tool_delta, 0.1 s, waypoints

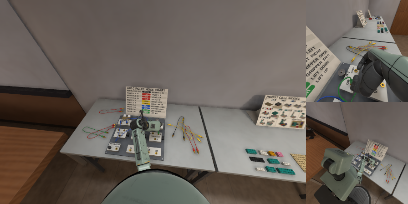R 14 783 534, -1 82 57, 99 9 -10, 11, tips 22 35 129, 23 78 131, 7 52 91, -14 49 82. Base. Head 3 44. Camera 889, 0 70 72, 100 0 0

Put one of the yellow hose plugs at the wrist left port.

R508513492505490494501t500500500i500501500m500500500r500500498 B499500500 E502504
